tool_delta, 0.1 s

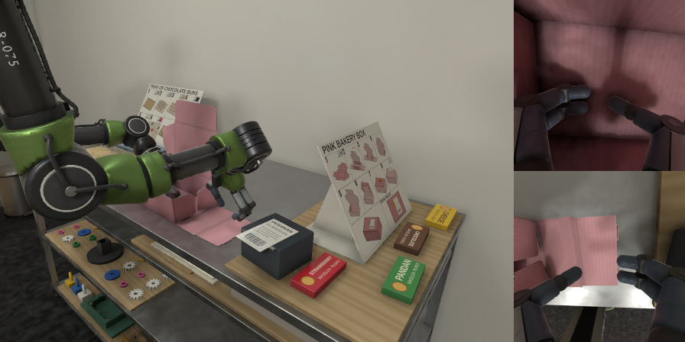R -61 401 763, 1 98 22, 75 14 -65, 44, tips 0 -31 130, 12 30 131, -12 30 131. L -269 462 938, 14 98 15, 75 0 -67, 23, tips 0 20 126, 12 -20 129, -12 -22 127. Base. Camera 463, 1 35 94, 100 -2 0

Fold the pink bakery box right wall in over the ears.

R499503513500500500500t500499500i500500500m500500500 L497499509500500500499t500500502i500500500m500501503 B500500500
